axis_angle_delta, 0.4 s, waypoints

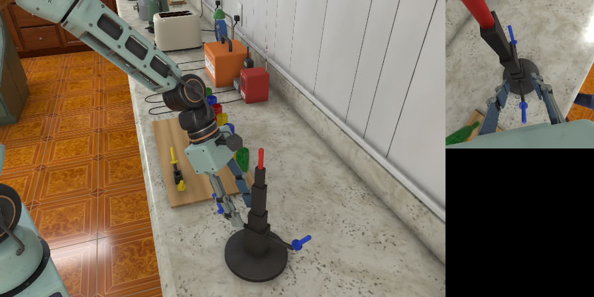R 466 -167 137, 15 -44 -88, -93 -36 2, 56. Base. Camera 101 -559 680, 51 64 -58, 77 -64 -2

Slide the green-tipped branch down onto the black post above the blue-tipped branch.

position: -2.2 5.6 5.8; rotation: 0.21 0.33 0.92 25.2
base: 0.0 0.0 0.0
